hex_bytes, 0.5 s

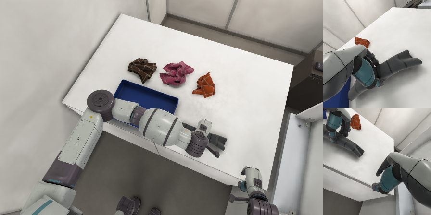R 350 953 -6, 0 100 0, 45 0 89, 16, tips 21 33 153, 23 83 155, 9 54 93. L 179 994 226, 0 100 0, -40 0 -92, 42, tips 22 -20 154, 31 -82 155, 7 -82 156. Base. Camera 1847, -4 93 36, 100 4 0

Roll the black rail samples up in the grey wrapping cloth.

800800800800800800DE38008008008008008008008008007E891388D800800800C61800800800800800800800800800800800800
